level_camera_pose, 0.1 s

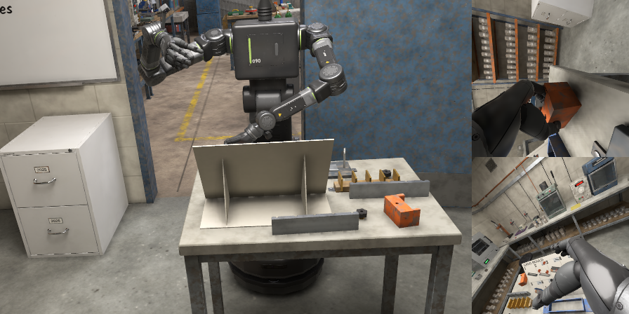R -159 279 1517, 89 38 -24, -26 1 -96, 96, tips 15 -12 123, 21 106 124, 4 106 125, -13 107 122, -28 104 102. L -72 724 1572, -31 75 -58, 89 1 -46, 34, tips 15 -22 124, 23 -72 125, 6 -72 125, -10 -40 59, -21 -40 53. Base. Camera 765, -3 40 92, 100 7 0
R460570629589538476474501404096t500500500i500500500m500500500r500500500l500500500 L482681643469575442589501454034t500500500i500500500m500500500r500500500l500500500 B500500500

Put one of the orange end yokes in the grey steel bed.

L482681643469575442589501454020t503468489i498517496m499516495r500499498l500499498
